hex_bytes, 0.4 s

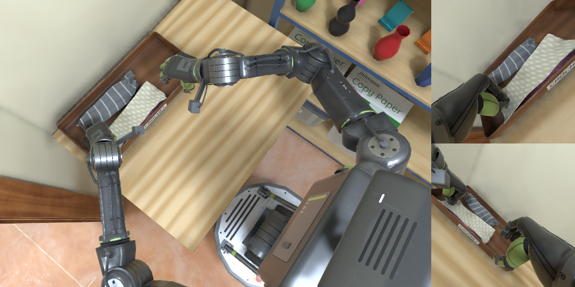R -103 769 372, -15 99 7, -88 -16 45, 45, tips 15 17 124, 21 77 125, 4 77 125, -12 77 122, -27 80 109. L -315 889 241, -2 100 2, 62 3 -79, 0, tips 14 -41 124, 21 -48 125, 5 -48 125, -13 -47 122, -28 -49 109. Base. Camera 933, 1 97 25, 100 -1 0

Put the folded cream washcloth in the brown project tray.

7B07597B37D07F37FD7417FE7DC8007FE8278007FF8288017FF8278008008268007E87B27FA800800800FFF800800800800800800800800800800800800800800800800800800
